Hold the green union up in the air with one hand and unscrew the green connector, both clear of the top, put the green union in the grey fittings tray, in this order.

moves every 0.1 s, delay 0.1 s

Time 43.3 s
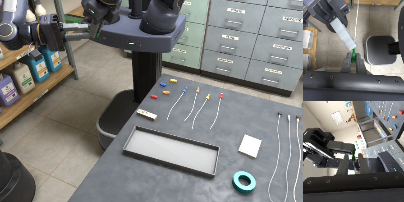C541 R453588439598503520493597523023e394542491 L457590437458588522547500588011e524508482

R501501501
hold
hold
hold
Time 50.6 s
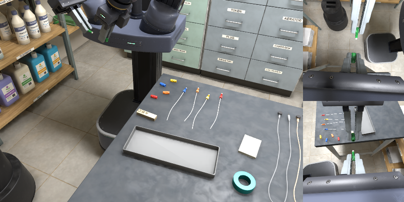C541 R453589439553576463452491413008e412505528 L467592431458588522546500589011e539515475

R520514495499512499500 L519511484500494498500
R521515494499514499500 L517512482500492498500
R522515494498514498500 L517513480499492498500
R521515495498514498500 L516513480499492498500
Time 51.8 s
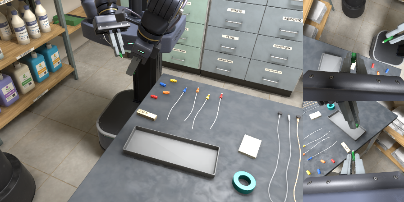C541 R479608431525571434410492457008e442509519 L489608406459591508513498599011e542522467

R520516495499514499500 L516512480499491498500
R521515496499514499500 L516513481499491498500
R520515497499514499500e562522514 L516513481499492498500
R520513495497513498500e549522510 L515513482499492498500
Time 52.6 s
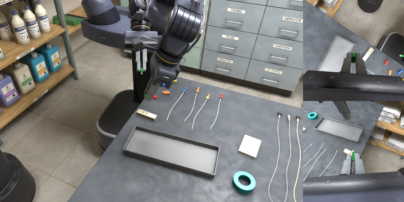C541 R496620427499568427400494495008e474523519 L502618390464593498489498599011e542530459

R520515497499514498500 L516512481499491498500
R520515497499514498500 L516512482499491498500
R520515496499514498500 L516513481499492498500e502514490
R520515496498514499500 L516513481500492498500e502516489
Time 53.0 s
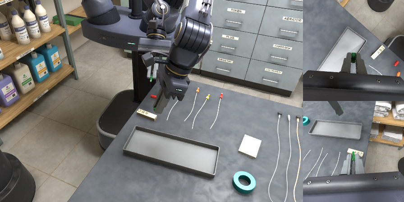C541 R505626425486567427401497516008e481532514 L509624381467594493477499597011e542535455

R520515497498514499500 L516513481500491498500
R519516497498513499500 L514513482499492498500
R516517496499511498500 L513516484499493498500
R511519496499509498500 L510518488500495499500e503518491
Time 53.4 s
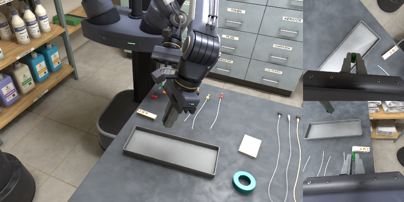C541 R513633424474566430406499534008e488545511 L516630373470595489466500594011e541542451

R506522495499506499500 L506521493500496499500
R503523494499503500500 L504523496
R499522493 L501524499499499500500
R496521493 L500522501
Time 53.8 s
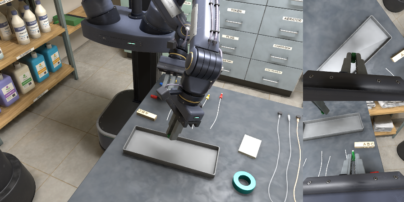C541 R515642421470566431408500540008e491556507 L518639371471595488463500593011e542549448

R496516495500500500500 L500517501
R498509498 L499510501
R500504499
hold
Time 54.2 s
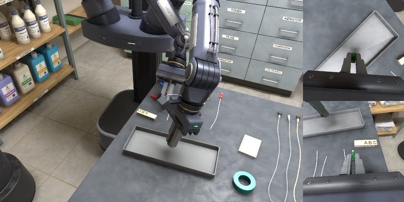C541 R514646419469566431409500540008e491560505 L518644371471595488462500593011e542551447

hold
R499500502
hold
hold
hold
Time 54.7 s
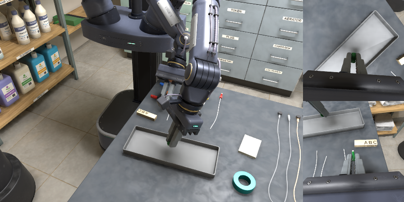C541 R514647419469566431409500540008e491560505 L518644371471595488462500593011e542551447

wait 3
R499505501 L499506502
R499509500500501500500 L499513502
R498512500 L500518502
R499513501 L500517502
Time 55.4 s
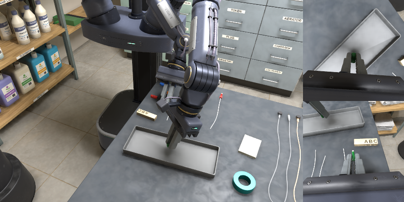C541 R514649419469566431409500541008e491562505 L517648371471595488462500593011e542553446

R499511501 L500514502
R499507501500500499514 L499510502500500500515
hold
R499501501 L500501501
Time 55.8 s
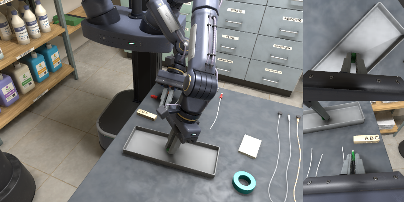C541 R513653419469566432409500541008e492564504 L517653372471595488462500593011e542556445

hold
hold
hold
hold
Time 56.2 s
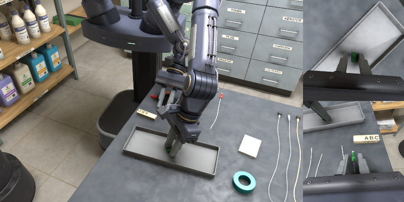C541 R513653419469566432409500541022e492564504 L518653372471595488462500593026e542556445

hold
hold
hold
hold
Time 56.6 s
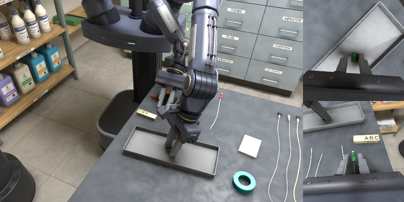C541 R513653419469566432409500541022e492564504 L518653372471595488462500593026e542556445

hold
hold
R499492501 L499491501
R499481501499500500540 L499481501500500499540
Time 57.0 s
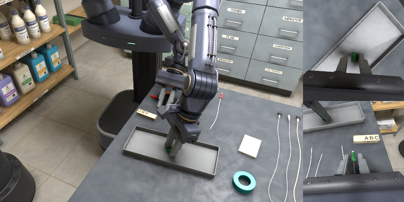C541 R513652419469566432409500541022e491563504 L518652372471595488462500593026e542555445

R500468501499500500540 L499468501500500499540
R500462502500500500540 L499462502500500500540
R500459501500500500540 L499459501500500500540
R499463502500500500540 L499463501500500500540
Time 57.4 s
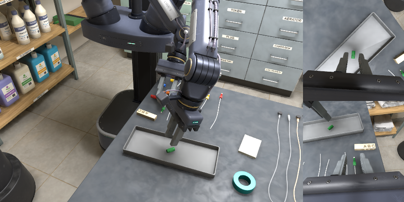C541 R513637419469566431409501541047e489553506 L518637372472595488462501593040e542546449

R500472501500500500540 L499472501500500500540
R500480501500500500540 L499479501500500500540
R499491501500500500540 L499490501501500500540
R499497501500500500531 L500497501500500500536
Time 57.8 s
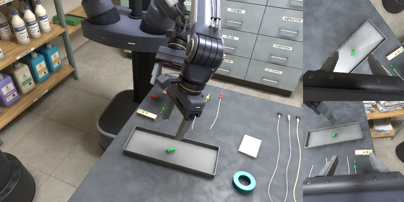C541 R513628419470566431409501541093e486547507 L517627371472595488462500593089e541542451

hold
hold
L499500501
hold
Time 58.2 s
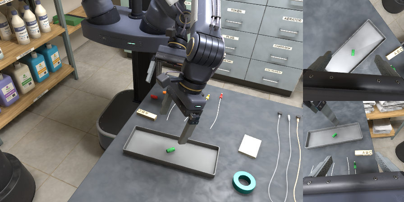C541 R513628419469566431409500541110e486547507 L517627371472595488462500593110e541542451

hold
hold
hold
hold
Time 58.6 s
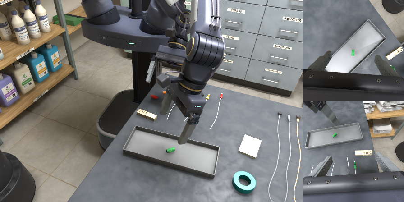C541 R513628419469566431409500541110e486547507 L517628371472595488462500593110e541542451

hold
hold
hold
hold
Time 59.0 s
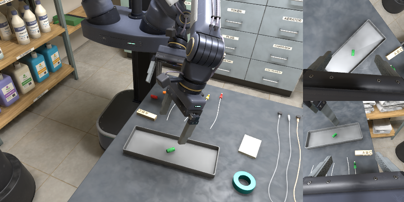C541 R513628419469566431409500541110e486547507 L517628371472595488462500593110e541542451

done
